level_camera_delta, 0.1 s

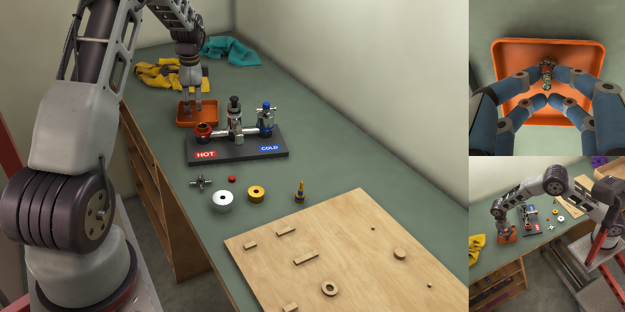R -133 649 1036, 0 100 -1, -10 1 100, 11, tips 18 -13 146, 18 14 146, -18 8 146, -18 -7 145. Base. Camera 690, 0 64 77, 100 1 0

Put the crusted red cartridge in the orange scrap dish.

R500500500500500500515t500492501i500508501m500510501r500489501 B500500500
